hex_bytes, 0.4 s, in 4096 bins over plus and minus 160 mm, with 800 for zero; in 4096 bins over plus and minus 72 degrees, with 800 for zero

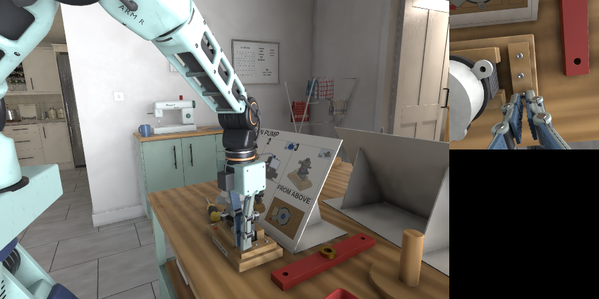R 28 311 510, 0 100 -1, 59 -1 -81, 8. Base. Camera 374, -1 20 98, 100 4 0

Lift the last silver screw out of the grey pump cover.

803800838800800800FFF800800800
